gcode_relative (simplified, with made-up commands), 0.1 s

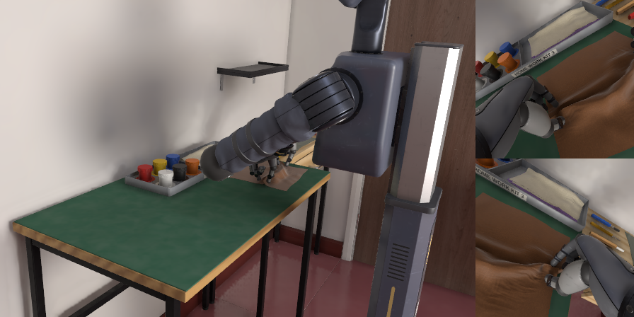R 389 -362 16, -1 20 -98, 100 -1 -1, 8, tips 15 31 124, 16 64 126, 6 43 74, -10 40 66, -21 39 59. L 370 -164 17, -1 -20 -98, -100 1 1, 9, tips 15 -30 124, 15 -65 126, 6 -44 75, -10 -40 66, -21 -39 60. Base. Camera -226 1129 541, 45 -84 -31, -87 -49 5

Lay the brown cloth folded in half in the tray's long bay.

T1 G91 G1 X2.1 Y0.2 Z0.0 A0.0 B0.0 C0.0 S0.5
T1 M100 (thumb) 0.0 3.1 -0.1
T1 M100 (index) 0.1 -2.9 0.0
T2 G91 G1 X0.5 Y-0.1 Z0.0 A0.0 B0.0 C0.0 S3.1
T2 M100 (thumb) 0.0 -2.6 0.0
T2 M100 (index) 0.1 2.4 0.0
